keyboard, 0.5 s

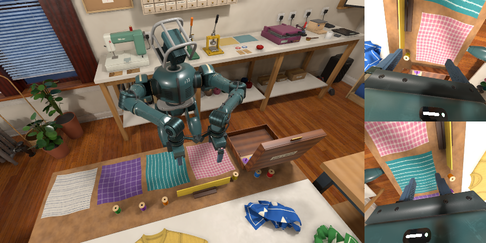R -57 679 461, 0 100 0, 20 0 -98, 49. L 117 679 499, 0 100 1, -21 0 98, 110. Base. Camera 864, -4 69 72, 100 6 0

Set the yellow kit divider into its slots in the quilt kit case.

B 23 -2 0.3
